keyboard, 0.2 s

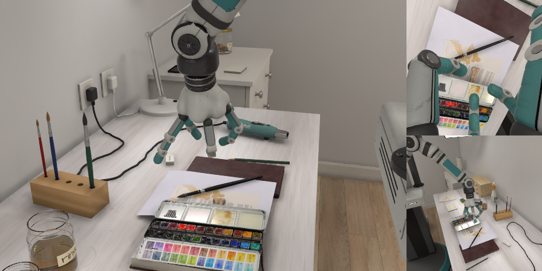R 11 362 829, 10 95 28, 70 13 -70, 46, tips 0 -31 136, 109 -35 132, 18 25 135, -18 25 135, -109 -35 132. Camera 519, 0 38 92, 100 0 0

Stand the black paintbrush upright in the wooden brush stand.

> a2 f19 w9 k3 e4 j1 z10 index 1 -1 0 little -1 -1 0
